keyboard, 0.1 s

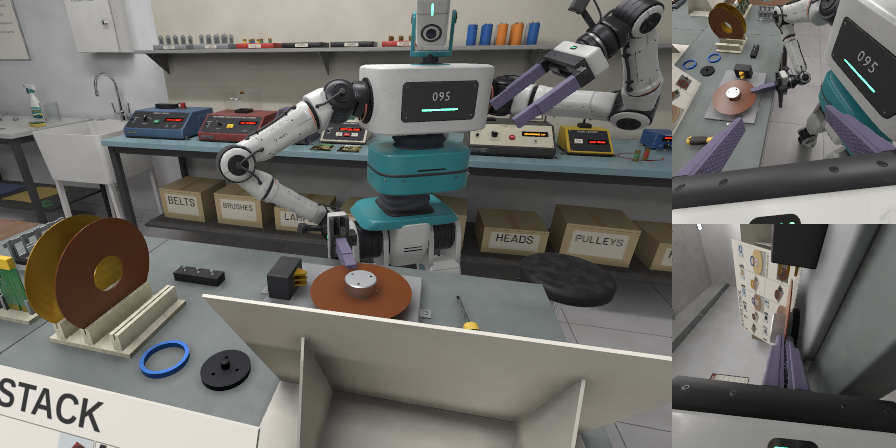R 28 425 710, 19 0 -98, 0 100 0, 2. L 359 109 811, -75 66 11, 4 -12 99, 128. Base. Camera 463, 0 41 91, 100 1 0

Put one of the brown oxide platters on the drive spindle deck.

R> z11
